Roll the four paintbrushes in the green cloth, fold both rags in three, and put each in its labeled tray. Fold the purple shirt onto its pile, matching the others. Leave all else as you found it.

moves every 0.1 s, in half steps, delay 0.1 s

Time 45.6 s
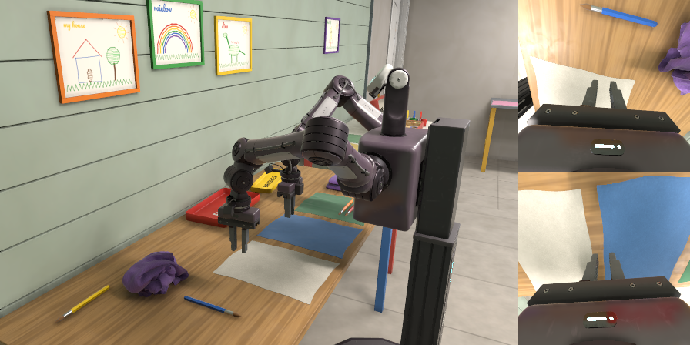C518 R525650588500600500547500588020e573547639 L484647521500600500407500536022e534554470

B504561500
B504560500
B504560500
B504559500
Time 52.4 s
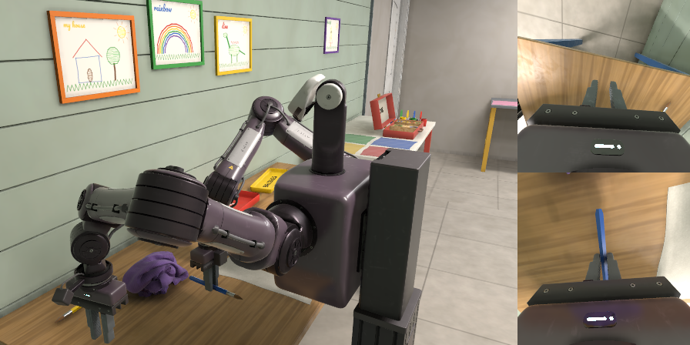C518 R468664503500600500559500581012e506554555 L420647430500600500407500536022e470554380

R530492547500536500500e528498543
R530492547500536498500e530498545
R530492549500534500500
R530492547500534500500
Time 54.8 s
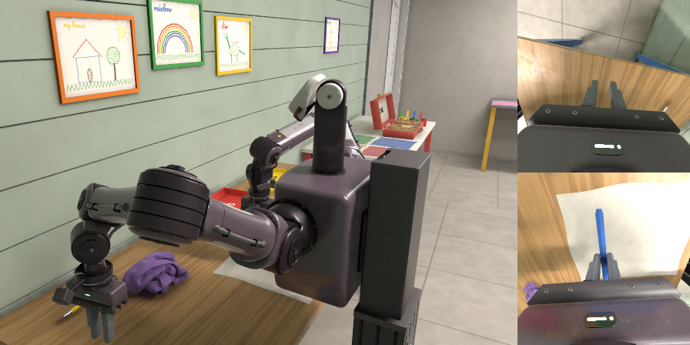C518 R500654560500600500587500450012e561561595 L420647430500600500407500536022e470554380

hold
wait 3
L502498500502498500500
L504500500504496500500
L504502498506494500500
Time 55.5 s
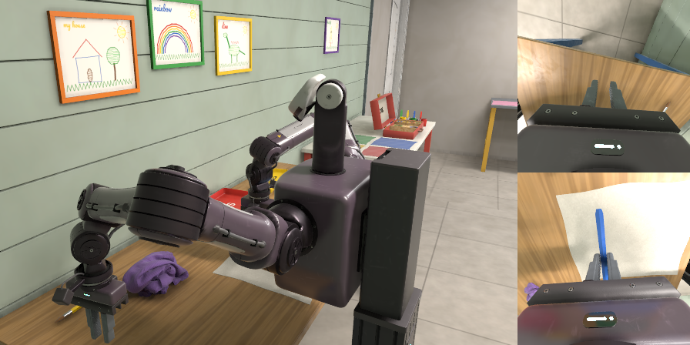C518 R500654560500600500586500450012e561561595 L420647430500600501407500536022e470554379

L504502498508494498500
L504502500510492498500
L504504504510492498500e501524482
L506506506512490496500
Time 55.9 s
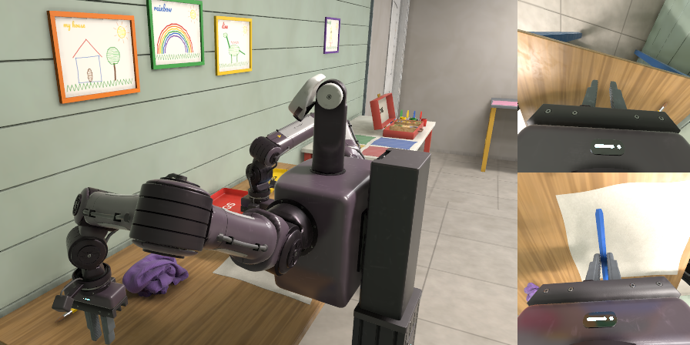C518 R500654560500600500586500450012e561561596 L420648430501600507405499531022e472557376

L506508508514490493500e501534478
L508510512516490493500e501540478
L509512518518490493500e501542478
L509512524520490493500e499546480
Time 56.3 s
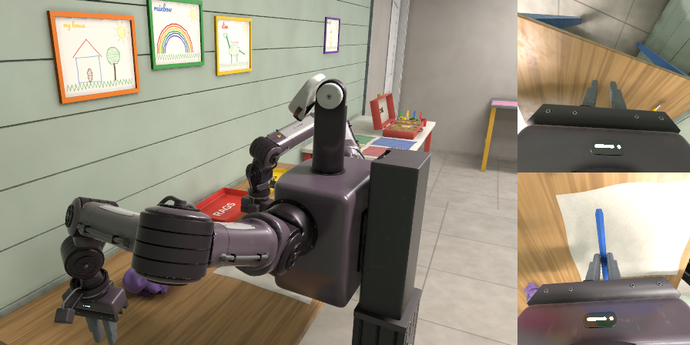C518 R500655560500600500586500450012e561561596 L421650432504598517403500524022e473564372

L511512530522492491500e495552482
L511512538522494489500e489556486
L514512546522494489500e486558493
L516510553522496489500e484562495
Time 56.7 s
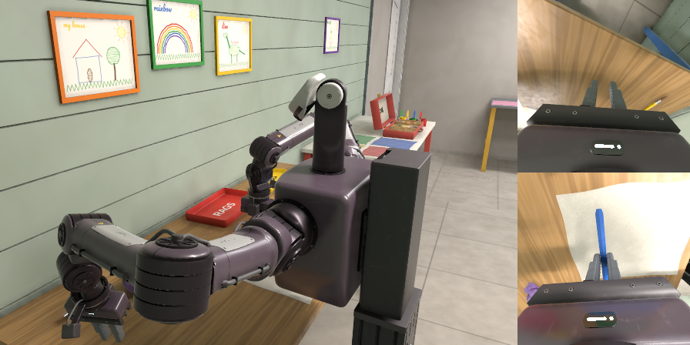C518 R500654560500600500586500450012e560560596 L423653439509594533402504518022e473575368

L516506561522500489500e476562503
L519504569522504487500e468558509
L521502573520506487500e463554517
L521498577518508489500
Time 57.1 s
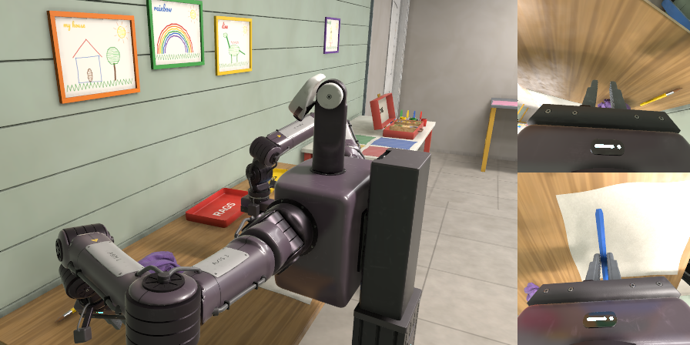C518 R500654560500600500586500450012e561560596 L426655452518586548402510518022e468587367

L523494581516510489500
Re498502500 L529490581514514489500e451538536
L531486579510516492500e449524540
L529482577508518494500e450514548
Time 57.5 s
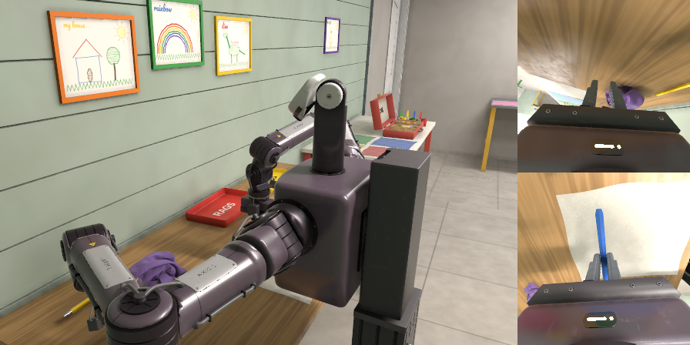C518 R500654560500600500586500450012e561561596 L430654469529578556405516528022e459597373

L531482573504518496500e448508552
L532480567500520498500e450494556
Re496496496 L530480559498520502500e454484556
L526480551494518504500e458472558
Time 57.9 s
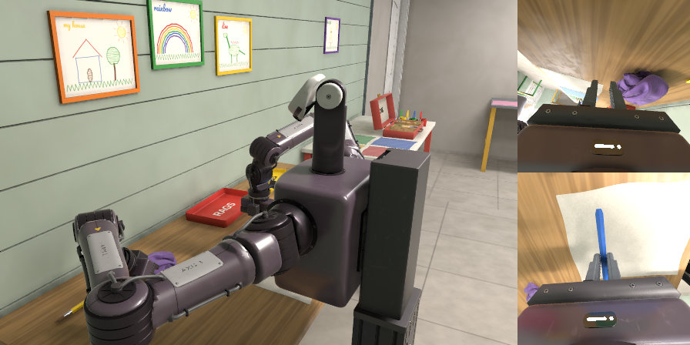C518 R500655560500600500586500450012e561561596 L436651486540575553411518542022e448598384

L524484543492518504500e462464559
L519484535488518508500e464458557
L513484528486514511500e474450557
L507484520484512513500e480444553
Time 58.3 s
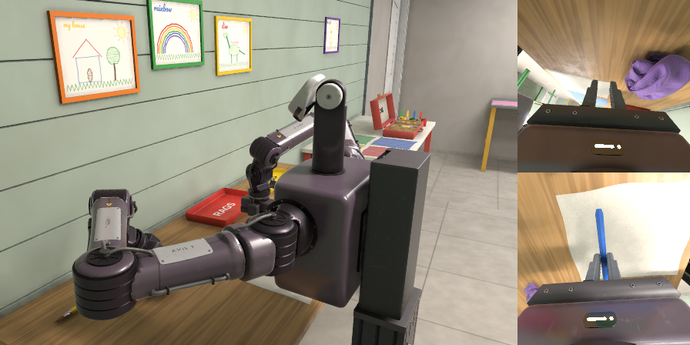C518 R500655560500600500586500450012e561560595 L441647496544579542417518553022e440590396

L500486512485510515500e488440550
L494486506483508517500e494436548
L486484501483506519500e502432544
L480482495483502519500e507434540
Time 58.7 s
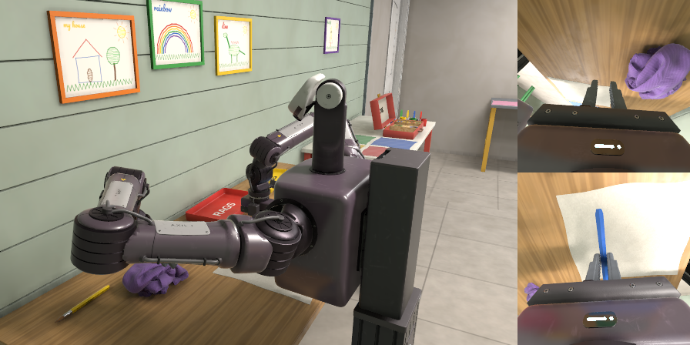C518 R500655560500600500586500450012e561560595 L441644499537588528419516557022e437577407

L476482491483500519500e513436536
L474480487483498519500e517438533
L471476483485498519500e519444529
L469476483487496518500e521448525
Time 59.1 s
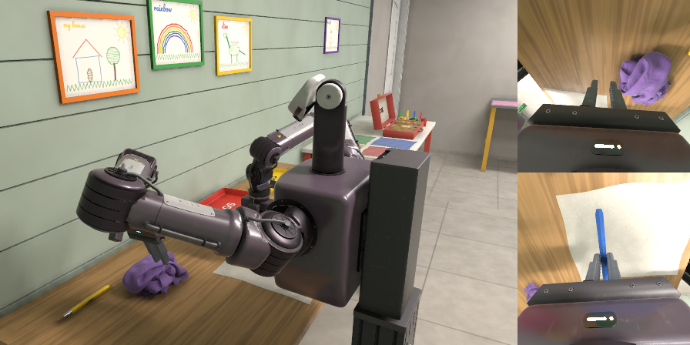C518 R500655560500600500586500450012e561560595 L435640497525596516418512556022e440563414

L469476481487496518500e525450523
L471474481489494516500e525454521
L475474483491494514500e523462517
L477478483491494514500e521468515
